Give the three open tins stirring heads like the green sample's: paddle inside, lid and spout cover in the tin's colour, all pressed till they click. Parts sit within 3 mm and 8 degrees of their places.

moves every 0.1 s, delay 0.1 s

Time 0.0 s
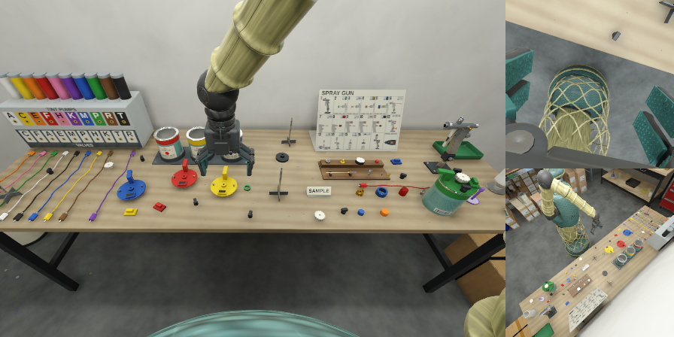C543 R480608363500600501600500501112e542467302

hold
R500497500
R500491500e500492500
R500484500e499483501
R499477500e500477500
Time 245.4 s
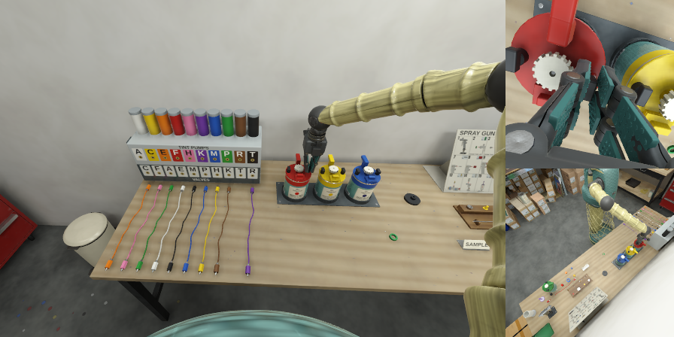C543 R559661425500600500600500496011e616538342

R503503500
hold
R502503499
R502502498
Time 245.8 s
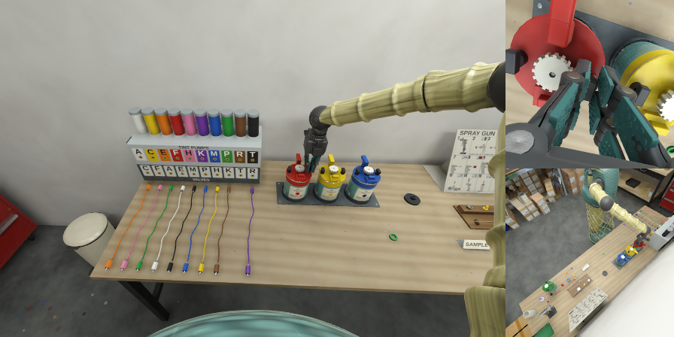C543 R560661426500600500600500496011e617538342

R502503498
hold
R502503498
R501502497
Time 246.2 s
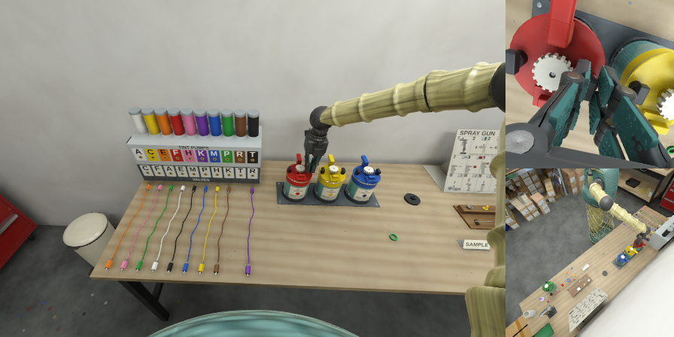C543 R560661425500600500600500496011e617538342

hold
R501503498
R500503498
R499503498
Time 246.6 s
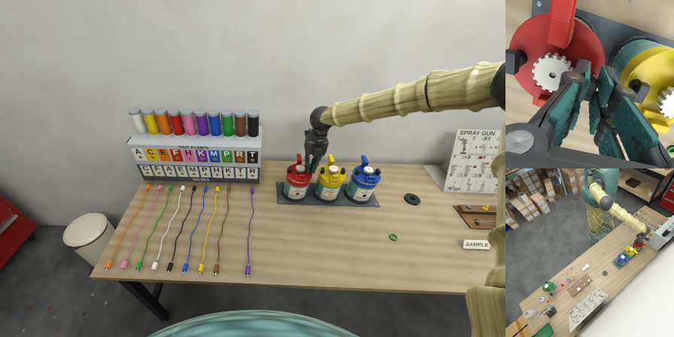C543 R560661424500600500600500496011e617538341

R498503498
R499503497
R499503498
hold
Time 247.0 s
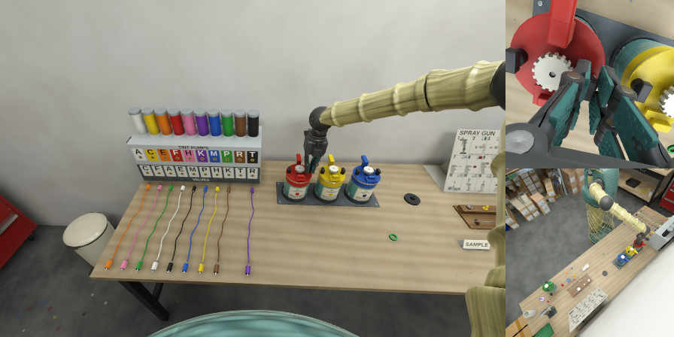C543 R559661424500600501600500496011e617537341

R498503499
R499503499
R500503499
hold
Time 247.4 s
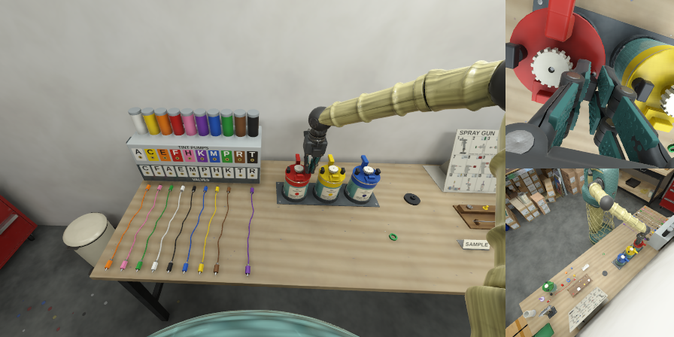C543 R559661424500600500600500496011e616537342

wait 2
R500503500
R498503501
R497503501
R497503502
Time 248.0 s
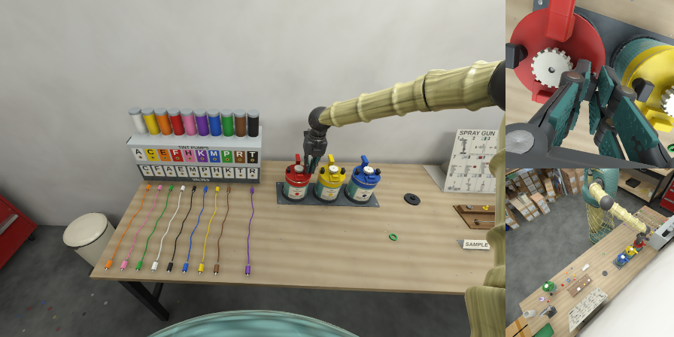C543 R559661424500600500600500496011e616537342

R498503503
R498502503
hold
R499503502
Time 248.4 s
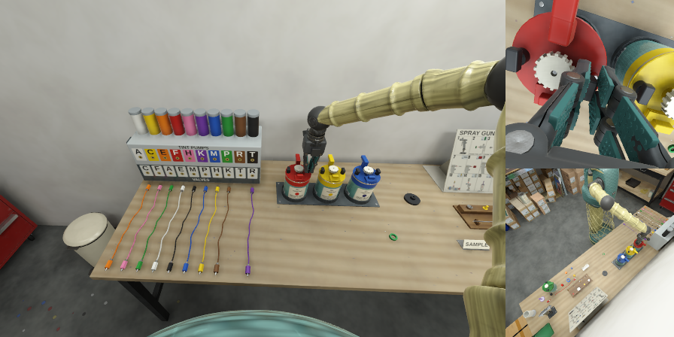C543 R558661425500600500600500496011e615537343

R500502502
hold
R501503502
R501503502
